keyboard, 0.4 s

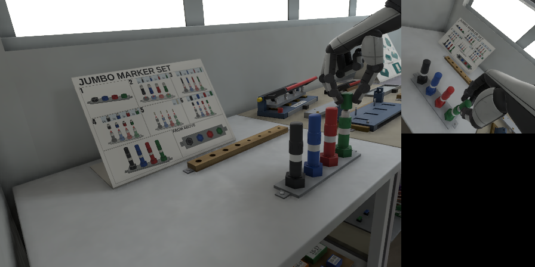R 338 156 645, -1 100 0, -82 -1 58, 13, tips 21 49 176, 35 83 178, 8 83 177, -14 61 80, -31 60 72. Base. Camera 1167, -3 32 95, 100 10 0

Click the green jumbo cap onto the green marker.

> a1 f11 x13 thumb -1 -1 1 index -1 -1 -1
